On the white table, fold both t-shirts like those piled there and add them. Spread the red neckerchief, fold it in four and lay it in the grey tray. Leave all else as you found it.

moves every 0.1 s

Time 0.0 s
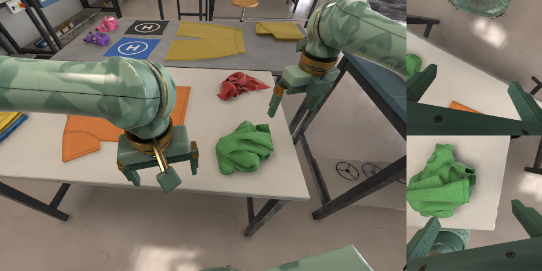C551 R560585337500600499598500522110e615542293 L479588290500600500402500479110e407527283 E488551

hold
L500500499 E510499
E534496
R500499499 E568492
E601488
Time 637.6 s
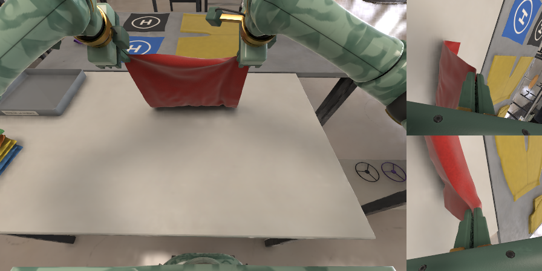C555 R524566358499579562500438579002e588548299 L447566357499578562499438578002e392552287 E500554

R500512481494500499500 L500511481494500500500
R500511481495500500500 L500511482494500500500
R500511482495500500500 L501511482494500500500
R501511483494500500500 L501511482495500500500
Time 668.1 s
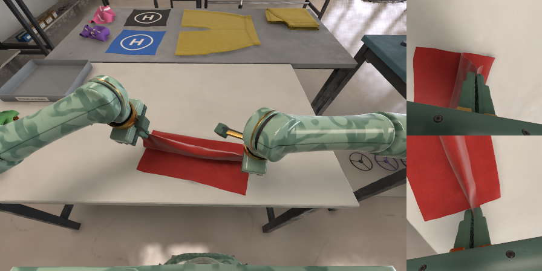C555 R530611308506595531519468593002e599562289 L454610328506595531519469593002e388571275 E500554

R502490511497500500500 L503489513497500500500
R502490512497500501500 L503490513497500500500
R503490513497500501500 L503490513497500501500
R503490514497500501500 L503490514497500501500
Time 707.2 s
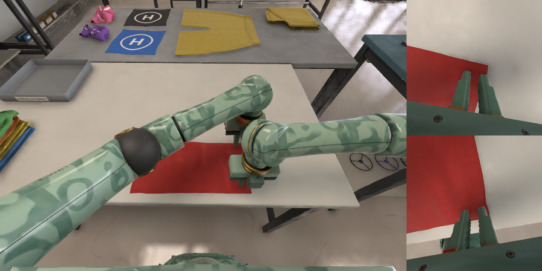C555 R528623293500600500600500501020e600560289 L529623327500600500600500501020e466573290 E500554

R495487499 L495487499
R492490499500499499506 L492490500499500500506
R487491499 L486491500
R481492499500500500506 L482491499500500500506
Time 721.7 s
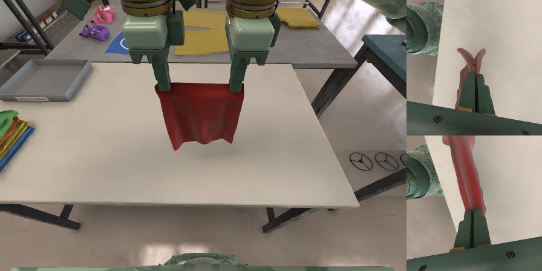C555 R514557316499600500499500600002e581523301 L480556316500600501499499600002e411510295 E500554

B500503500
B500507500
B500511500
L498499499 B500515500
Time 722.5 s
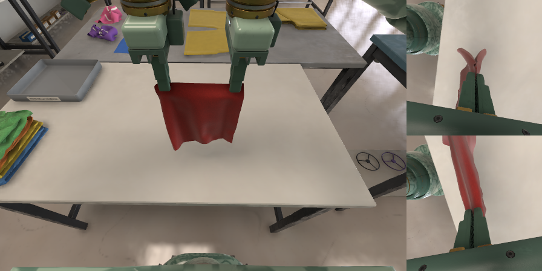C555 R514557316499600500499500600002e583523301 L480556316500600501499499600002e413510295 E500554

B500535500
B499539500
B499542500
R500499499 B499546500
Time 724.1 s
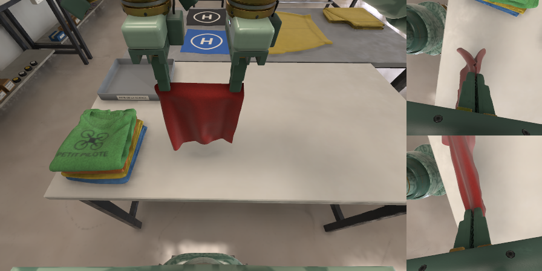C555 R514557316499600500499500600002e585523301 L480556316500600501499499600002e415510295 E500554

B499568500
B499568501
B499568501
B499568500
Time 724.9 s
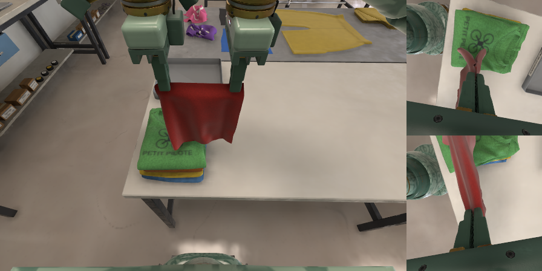C555 R514557316499600500499500600002e582523301 L480556316500600501499499600002e411510295 E500554

B499560500
B499558500
B499555500
B499553500
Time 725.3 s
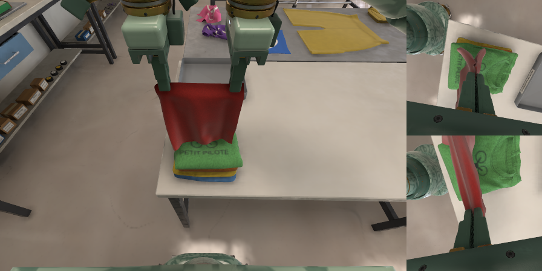C555 R514557316499600500499500600002e584523301 L480556316500600501499499600002e414510295 E500554

B499550500
B500548501
B500544501
B499541500
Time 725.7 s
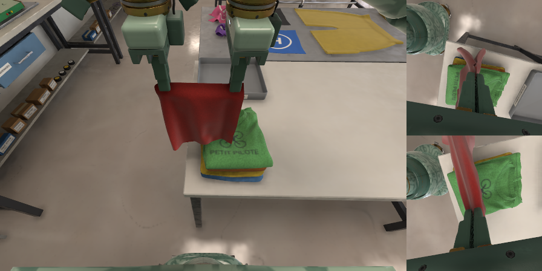C555 R514557316500600500499500600002e584523300 L480556316500600501500499600002e414509295 E500554

B499537500
B500533500
B500529500
B499525500
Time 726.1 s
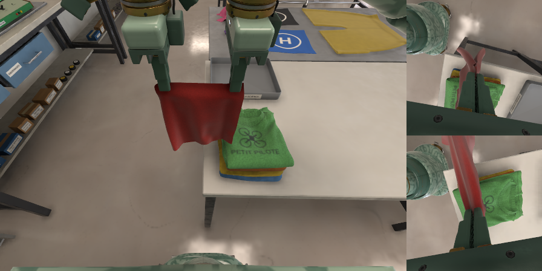C555 R514557316499600500499500600002e583523300 L480556316500600501500499600002e413509295 E500554

B499522500
B500518500
B500513500
B500509500
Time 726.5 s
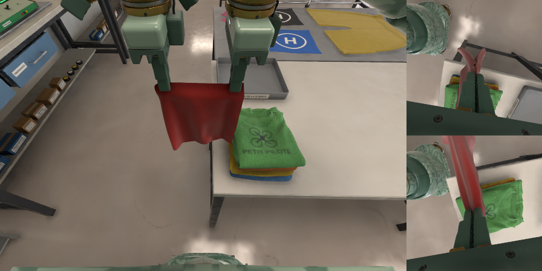C555 R514557316500600500499500600002e582523300 L480556316500600501500499600002e412509295 E500554

hold
hold
hold
hold
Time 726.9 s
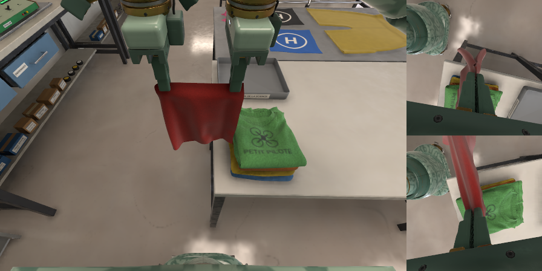C555 R514557316499600500499500600002e581523301 L480556316500600501499499600002e411510295 E500554

hold
hold
E506499
E527497
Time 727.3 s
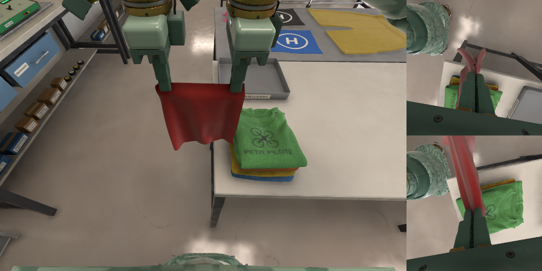C555 R515557316499600500500500600002e582523300 L481556316500600501501499600002e412510296 E501554

E558493
E590490
E608488
E608488
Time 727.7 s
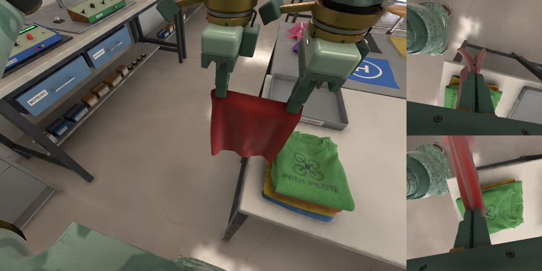C553 R540558307499600500529500596002e599524272 L507557317500600501530499595002e435510318 E518552

E587490
hold
hold
hold
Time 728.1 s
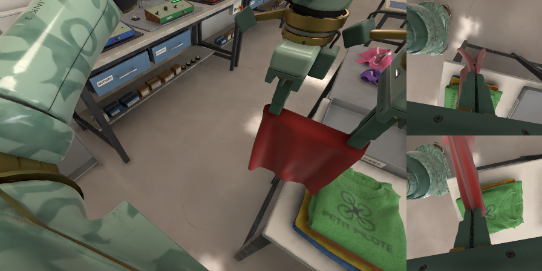C551 R561558291499600500556500583002e608524240 L533557310501600501557499582002e465511332 E535550

hold
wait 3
E496500
E477503
E446506
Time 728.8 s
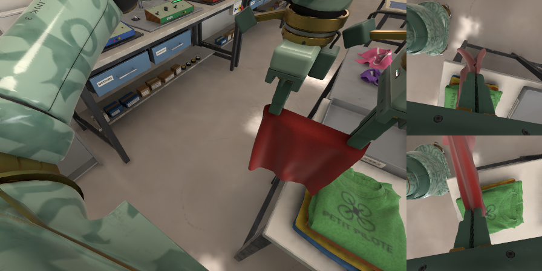C551 R560558292499600500555500584002e608524241 L532557310500600501555499583002e463511331 E534550

E413510
E392512
E391512
E411510
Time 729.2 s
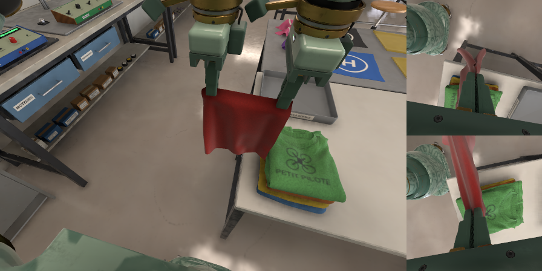C553 R536558309499600500524500597002e597523277 L503557317500600501525499597002e431510314 E515552

E444507
hold
hold
hold
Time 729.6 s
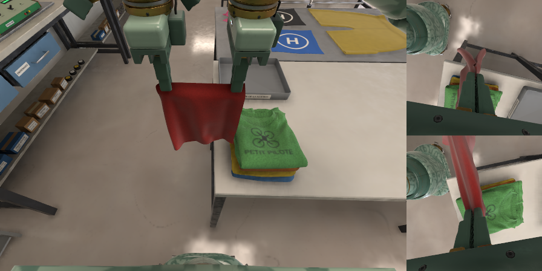C555 R514557316499600500499500600002e582523300 L481556316500600501500499600002e412510295 E500554

hold
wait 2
B500501499
B501506495
B504514488
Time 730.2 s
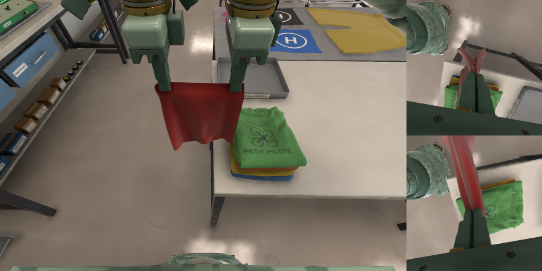C555 R514557316499600500499500600002e581523301 L480556316500600501500499600002e411510295 E500554

B507524480
B509534472
B511543465
B514550458
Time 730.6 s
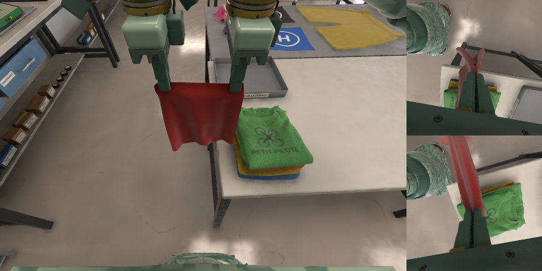C555 R514557316499600500499500600002e581523301 L480556316500600501500499600002e411509295 E500554

B516557452
B518561448
B519565445
B520567444
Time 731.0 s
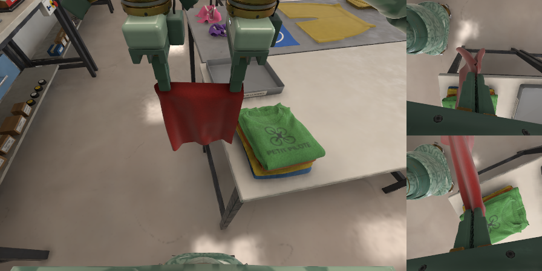C555 R514557316499600500499500600002e582523301 L480556316500600501499499600002e411509295 E500554

B520568443
B520568444
B519565446
B517560449
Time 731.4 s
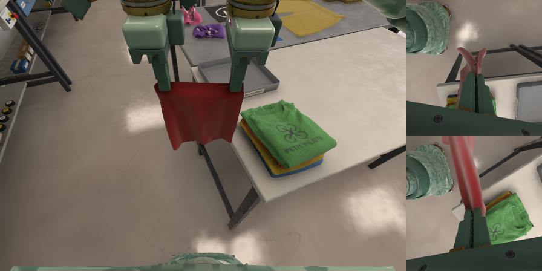C555 R514557316499600500499500600002e580523300 L480556316500600501499499600002e410509297 E500554

B515555454
B514548460
B512541466
B509532474
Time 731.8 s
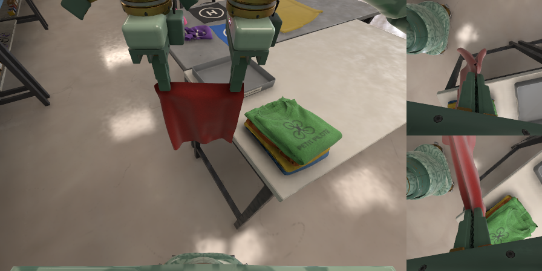C555 R514557316500600500499500600002e582523300 L480556316500600501499499600002e412509295 E500554

B505523482
B503512490
hold
B501502498
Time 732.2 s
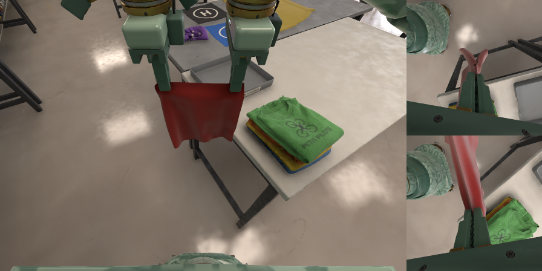C555 R514557316500600500499500600002e582523301 L480556316500600501499499600002e412509295 E500554

B502504496
B504506493
B506509491
B508511488
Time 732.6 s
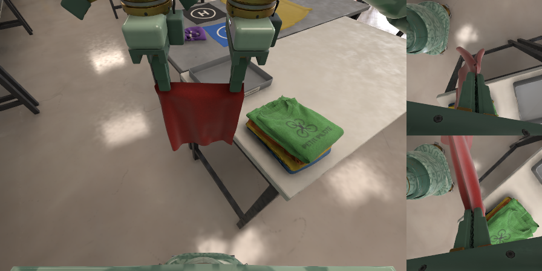C555 R514557316499600500499500600002e581523301 L480556316500600501499499600002e411509296 E500554

B509513485
B511515483
B512517481
B513519479
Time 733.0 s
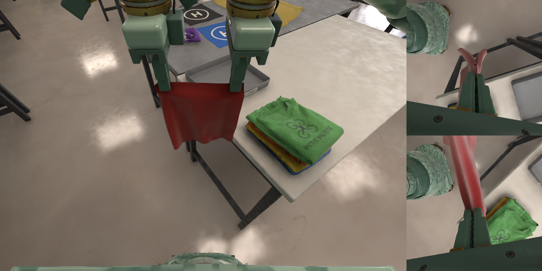C555 R514557316499600500499500600002e581523301 L480556316500600501499499600002e411509296 E500554

B515521477
B517524475
B518525472
B518526470
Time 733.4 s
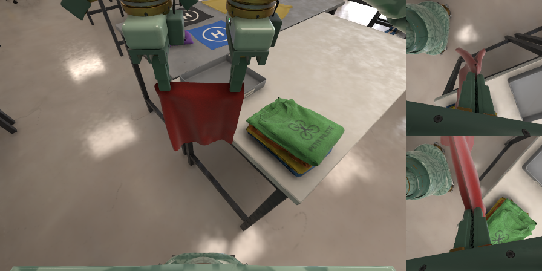C555 R514557316499600500499500600002e582523300 L480556316500600501499499600002e411509295 E500554

B520528469
B521530468
B522532466
B523533464
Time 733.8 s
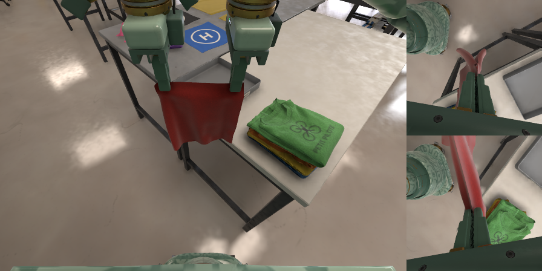C555 R514557316499600500499500600002e582523300 L480556316500600501499499600002e411509295 E500554

B524533463
B525534462
B525536461
B526536460
